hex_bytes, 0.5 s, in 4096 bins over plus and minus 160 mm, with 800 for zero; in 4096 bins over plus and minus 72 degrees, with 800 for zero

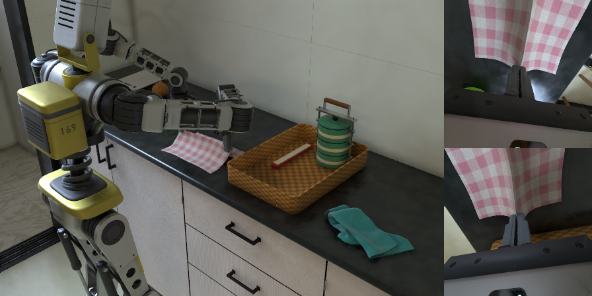R 0 902 1626, 0 100 1, 69 0 72, 2. L -175 902 1789, 0 100 0, -69 0 -73, 2. Base. Camera 962, -1 48 87, 100 2 0

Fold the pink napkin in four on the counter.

918A1E3DB7D381767FF3A77187F43F7FD7F96AFFFF800800800
